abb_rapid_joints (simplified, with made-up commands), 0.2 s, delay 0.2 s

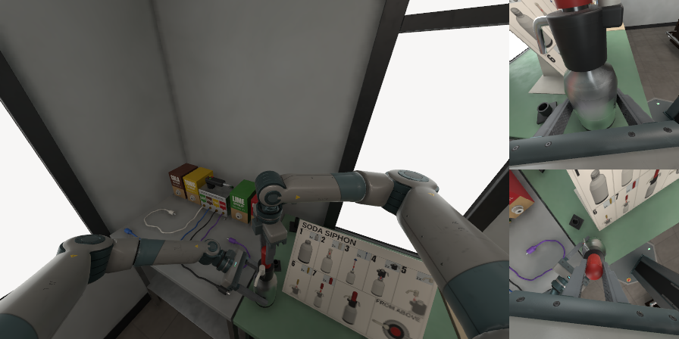R joints 87 26 -87 119 -92 93 165, 490 -59 259, 0 0 -100, -95 -31 0, 32. L joints 66 28 -108 89 -36 33 -96, 488 -64 58, -27 -82 -50, -95 31 0, 85. Torso joints 811. Base. Camera 148 -4 763, 87 -4 -49, -5 -100 0
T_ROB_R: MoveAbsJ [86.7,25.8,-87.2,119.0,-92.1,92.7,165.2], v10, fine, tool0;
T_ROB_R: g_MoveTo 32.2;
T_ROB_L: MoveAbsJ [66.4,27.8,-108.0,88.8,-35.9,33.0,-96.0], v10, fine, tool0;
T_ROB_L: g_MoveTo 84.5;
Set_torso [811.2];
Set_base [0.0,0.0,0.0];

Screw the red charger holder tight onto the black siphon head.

T_ROB_R: MoveAbsJ [86.8,25.8,-87.2,119.0,-92.0,92.7,163.3], v10, fine, tool0;
T_ROB_R: g_MoveTo 44.2;
T_ROB_L: MoveAbsJ [66.2,27.9,-107.9,89.0,-35.9,32.9,-96.2], v10, fine, tool0;
T_ROB_L: g_MoveTo 74.5;
Set_base [0.0,0.1,0.0];
